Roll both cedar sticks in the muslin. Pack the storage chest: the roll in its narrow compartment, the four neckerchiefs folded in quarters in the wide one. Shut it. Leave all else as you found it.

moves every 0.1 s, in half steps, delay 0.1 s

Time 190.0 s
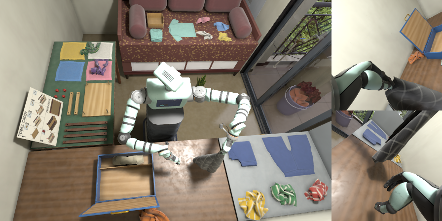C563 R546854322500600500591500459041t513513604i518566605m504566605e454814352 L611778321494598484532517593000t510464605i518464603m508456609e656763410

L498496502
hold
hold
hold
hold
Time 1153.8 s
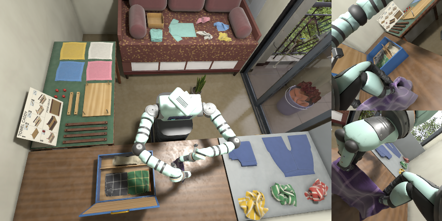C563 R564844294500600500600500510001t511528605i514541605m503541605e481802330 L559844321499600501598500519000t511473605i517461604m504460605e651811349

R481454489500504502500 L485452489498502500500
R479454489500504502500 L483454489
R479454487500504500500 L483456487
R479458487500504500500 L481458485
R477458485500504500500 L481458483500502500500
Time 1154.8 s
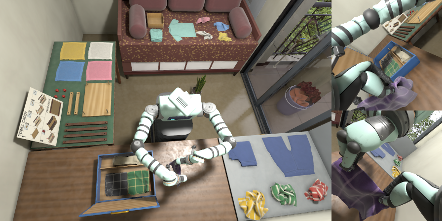C563 R552823285500600501600500503001t511528605i514541605m503541605e479794332 L550823312500600501599500517000t511473605i517461604m504460605e637798344

R494486498500502502500e510504497 L496486498
L498492500
R500496502
hold
L500498504500502500500
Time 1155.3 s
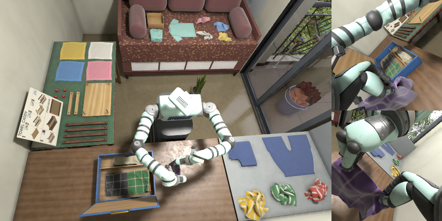C563 R551821284499600500600501502001t511528605i514541605m503541605e479795332 L549821311500600501599500517000t511473605i517461604m504460605e635797344

hold
hold
L502496502
hold
R502498504 L502496502
L504496502
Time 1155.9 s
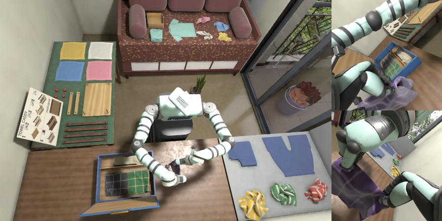C563 R551821284499600500600501502001t511528605i514541605m503541605e479795332 L549821311500600501599500516000t511473605i517461604m504460605e634797344

hold
hold
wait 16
B500495500
B500485500
B501474500
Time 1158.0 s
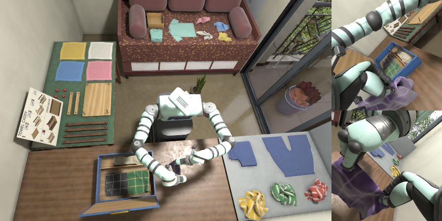C563 R551821284499600500600501502001t511528605i514541605m503541605e479795332 L549820311500600501599500516000t511473605i517461604m504460605e634797344

R488498501 B501463500
B501454500
R492498502500500498500 B501446500
B502440500
R500496504 B502437500
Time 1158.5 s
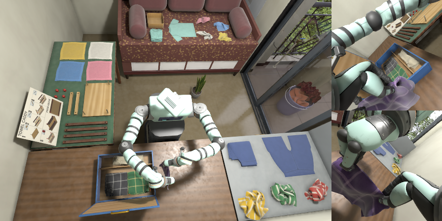C563 R526821281500600500600500502001t511528605i514541605m503541605e450795328 L524820308500600501599500516000t511473605i517461604m504460605e605797340

B501436500
B501437500
B502440499
B502445499
B501452500
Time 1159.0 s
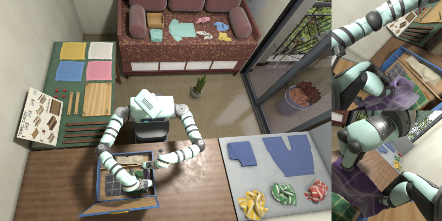C563 R491821277500600500600500502001t511528605i514541605m503541605e417795324 L489820304500600501599500516000t511473605i517461604m504460605e572797336

B501461500
B501471500
B500482500
hold
hold
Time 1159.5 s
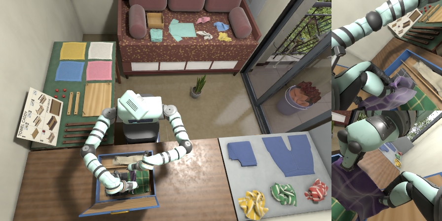C563 R475821275500600501600500502001t511528605i514541605m503541605e404795322 L472821301500600501599500516000t511473605i517461604m504460605e559797334

hold
hold
hold
hold
hold
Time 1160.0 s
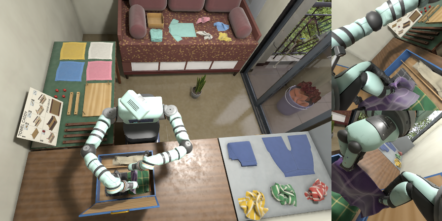C563 R475821275500600500600500502001t511528605i514541605m503541605e403795322 L473820301500600501599500516000t511473605i517461604m504460605e559797334

hold
hold
hold
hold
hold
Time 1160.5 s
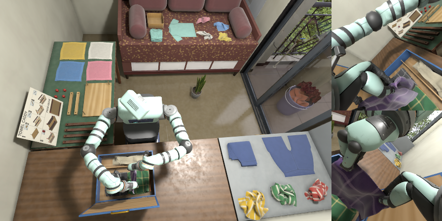C563 R475821275500600500600500502001t511528605i514541605m503541605e403795322 L473820302500600501599500516000t511473605i517461604m504460605e559797334

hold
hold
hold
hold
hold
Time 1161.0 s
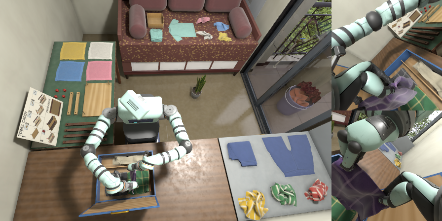C563 R475821275500600500600500502001t511528605i514541605m503541605e403795322 L473820302500600501599500516000t511473605i517461604m504460605e559797334

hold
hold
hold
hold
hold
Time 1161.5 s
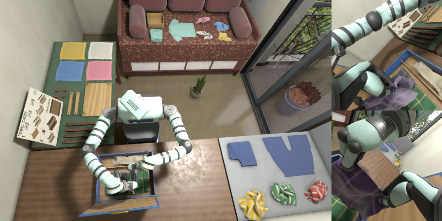C563 R475821275500600500600500502001t511528605i514541605m503541605e403795322 L473820302500600501599500516000t511473605i517461604m504460605e559797334

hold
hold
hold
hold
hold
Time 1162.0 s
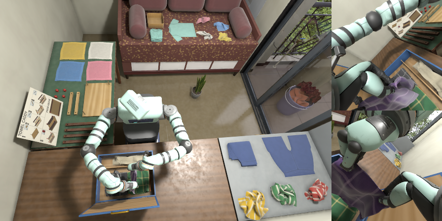C563 R475821275500600500600500502001t511528605i514541605m503541605e403795322 L473820301500600501599500516000t511473605i517461604m504460605e559797334

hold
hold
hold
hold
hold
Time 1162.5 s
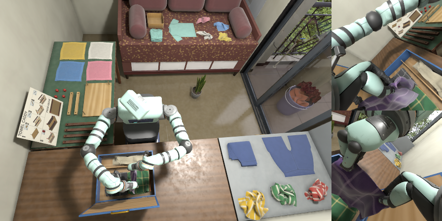C563 R475821275500600500600500502001t511528605i514541605m503541605e403795322 L473820302500600501599500516000t511473605i517461604m504460605e559797334

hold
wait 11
R492498502 L492498502
R480500501500500502500 L482500501500500502500
R470502500500500504500 L470502500500500504500
R462502500 L462504500498500504500
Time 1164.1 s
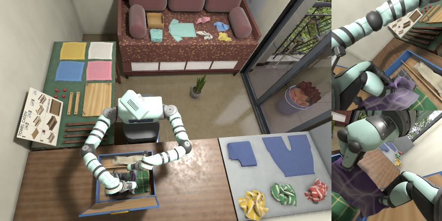C563 R473821274499600500600501502001t511528605i514541605m503541605e402795323 L471821301499600501599501516000t511473605i517461604m504460605e557797334

R458502500500500504500 L458504500498500504500
R460504502500500504500 L458502500500500504500
R460504500500500504500 L460502500500500504500
R460502500500500504500 L460504500498500506500
R460502500500500506500 L460504498
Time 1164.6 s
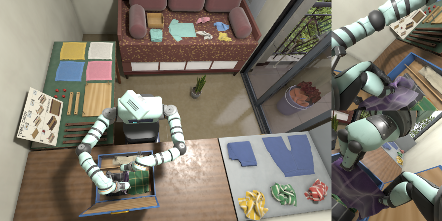C563 R462823274496600500600504502001t511528605i514541605m503541605e395796325 L459822300496600501599504516000t511473605i517461604m504460605e548799332

R460504500 L462504498498500504500
R460502500500500504500 L460502500498500506500
R460502500498500506500 L460502500
R462502500 L462502500500500504500
R462502500500500504500 L462504500500498506500
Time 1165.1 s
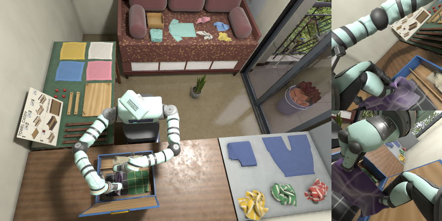C563 R449825273491600499600509502001t511528605i514541605m503541605e388797328 L446824299492600500598508516000t511473605i517461604m504460605e536801330

R460504500500500506500 L460504500498498506500
R462504498e490500505 L460504500498500504500
R462504500500500504500e490500505 L462506500498500504500
R462506500500500506500e490502507 L464508500498500506500
R464510500500500506500 L464508500500500506500
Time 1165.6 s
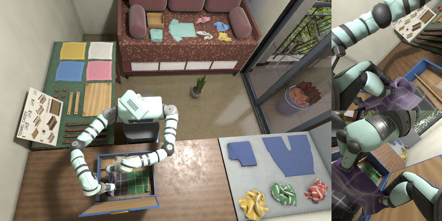C563 R437827272488599499599512502001t511528605i514541605m503541605e383797330 L435827298488599499598512516000t511473605i517461604m504460605e527803331

R466510500500500506500 L464510498500500506500
R464514500500500506500 L466514498498500506500
R466516498500500506500 L468516500498500508500
R468518498500500508500 L468518500498500508500
R468520500498500508500 L470520500498500508500
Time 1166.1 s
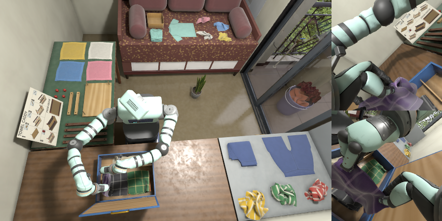C563 R427831271483598499598517502001t511528605i514541605m503541605e380799332 L424831297482598499597518516000t511473605i517461604m504460605e518807332

R470522500498500508500 L472524500500498508500
R474524501500500508500 L474526501500498508500
R478526501500500506500 L476526501498500506500
R480530501500500506500 L480528501498500506500
R482530501500500506500 L484532503500500506500
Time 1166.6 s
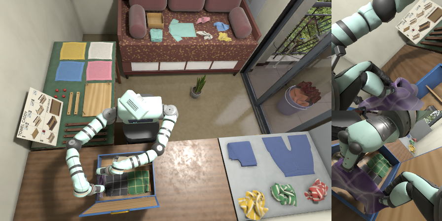C563 R419838270477597498597523502001t511528605i514541605m503541605e377801333 L417838296477597498596523516000t511473605i517461604m504460605e513812333

R486530501500500504500 L486532503500500504500
R492528502498500504500 L492528502498500504500
R496524504 L496522502e494512504
R498514504500500502500 L500514504500500502500
R500508504 L502508504
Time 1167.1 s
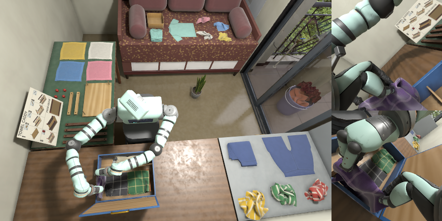C563 R415847270473596497596527502001t511528605i514541605m503541605e375805334 L412847296473596497595527515000t511473605i517461604m504460605e510818334

R502502502
hold
hold
hold
hold
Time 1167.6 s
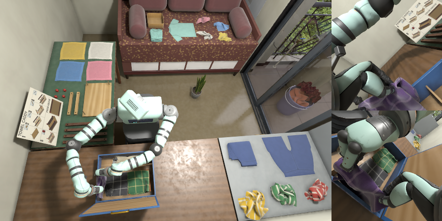C563 R415849270473596498596527502001t511528605i514541605m503541605e375806334 L412849296473596498595527516000t511473605i517461604m504460605e510819334

hold
L502496504
hold
hold
hold
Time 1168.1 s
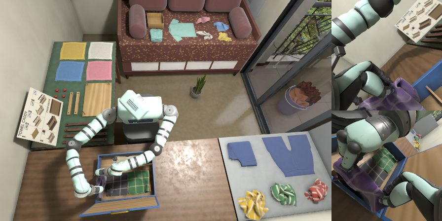C563 R415849270473596498596527502001t511528605i514541605m503541605e375806334 L412849296473596498595527516000t511473605i517461604m504460605e510819335

hold
R508492504500500498500 L508492504500500498500
R516488505500500496500 L516488505500500496500
R524484505500500492500 L524484505500500494500
R530482506501500490500 L530484508501500490500
R532484506500500492500 L534484506501500490500
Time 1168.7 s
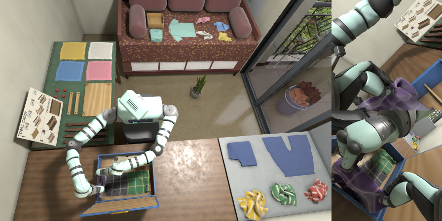C563 R419847270477597498597523502001t511528605i514541605m503541605e376805333 L416847297477597498596523516000t511473605i517461604m504460605e514816333

R532488506500500492500 L536486506500500492500
R534490506500500492500e513496491 L536490506500500494500
R534492506500500492500 L534492506502500494500
R530492506500500494500 L530492508502500494500
R524494505500500496500 L524494507500500494500
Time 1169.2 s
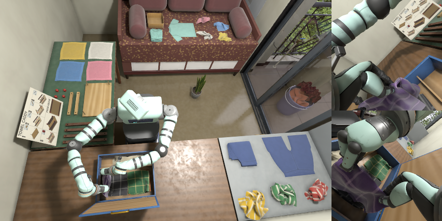C563 R427845271484599498599516502001t511528605i514541605m503541605e378804333 L424845297483599498597517516000t511473605i517461604m504460605e520814331

R516494505 L518494505
R510496503500500498500 L512496503
R506496502 L508496502
L504496502500500498500
hold
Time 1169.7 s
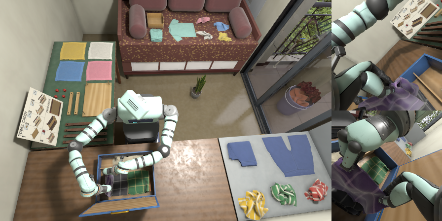C563 R430844271486599499599514502001t511528605i514541605m503541605e379805332 L428844298485599499598515516000t511473605i517461604m504460605e523813331

hold
L502496504
hold
hold
hold
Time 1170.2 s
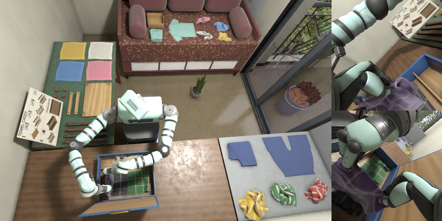C563 R430844271486599499599514502001t511528605i514541605m503541605e379805332 L428844298486599499598514516000t511473605i517461604m504460605e523812331

hold
R496498502 L496498504500500502500
R488498501500500502500 L488500501500500504500
R478500501500500506500 L478500501500500504500
R472502500498500506500 L472502500498500506500
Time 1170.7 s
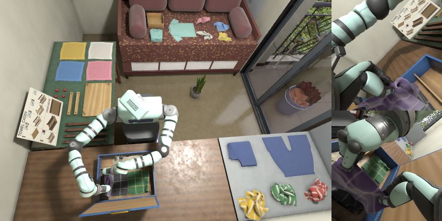C563 R428845271484599499599516502001t511528605i514541605m503541605e378805332 L425845298484599499597516516000t511473605i517461604m504460605e520813331

R472504500498500506500 L472504500498500506500
R474506501500500508500 L474506501500500508500
R476510501500500508500 L478510501500500508500
R478514501499500510500 L480514501497500510500
R484518501499500510500 L486518501497500510500
